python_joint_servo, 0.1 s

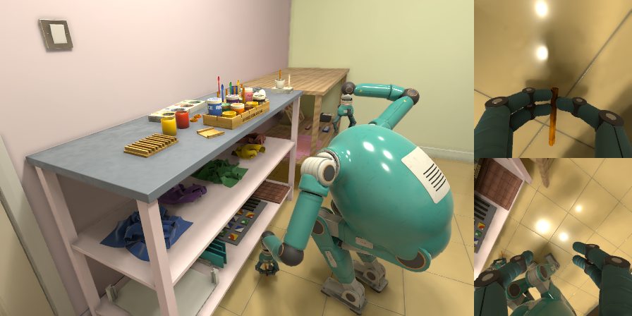R joints 107 137 -34 133 -50 95 -20, 373 -360 665, -1 -1 -100, -55 -84 2, 61, tips 0 -40 145, 12 38 147, -12 38 147. L joints 32 38 -23 93 -156 65 82, 355 286 38, 1 0 -100, 64 77 0, 4, tips 0 12 130, 12 -9 130, -12 -9 131. Torso joints 18. Base. Camera -315 1052 1167, 69 -60 -41, -66 -75 -3
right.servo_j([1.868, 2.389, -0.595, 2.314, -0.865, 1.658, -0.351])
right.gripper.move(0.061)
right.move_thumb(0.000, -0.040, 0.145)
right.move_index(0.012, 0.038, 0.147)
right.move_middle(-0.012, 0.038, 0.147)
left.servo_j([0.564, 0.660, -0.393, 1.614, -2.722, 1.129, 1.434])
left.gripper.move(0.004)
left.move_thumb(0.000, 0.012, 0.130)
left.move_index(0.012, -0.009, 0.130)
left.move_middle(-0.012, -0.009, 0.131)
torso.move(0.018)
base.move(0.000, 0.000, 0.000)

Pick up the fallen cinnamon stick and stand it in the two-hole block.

right.move_index(0.012, 0.039, 0.147)
left.servo_j([0.560, 0.664, -0.390, 1.627, -2.720, 1.138, 1.436])
left.gripper.move(0.000)
left.move_thumb(0.000, 0.009, 0.128)
left.move_index(0.012, -0.008, 0.129)
left.move_middle(-0.012, -0.005, 0.129)
